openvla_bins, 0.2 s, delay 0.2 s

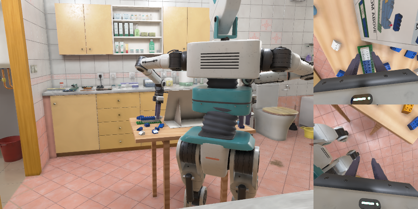R 512 111 1311, 1 98 19, 86 -11 50, 46. L 3 94 1743, -9 98 17, 19 19 -96, 46. Base. Camera 475, -1 -98 -19

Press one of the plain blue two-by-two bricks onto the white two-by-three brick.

128 128 128 128 128 128 92 128 113 125 128 127 128 93 128 128 128
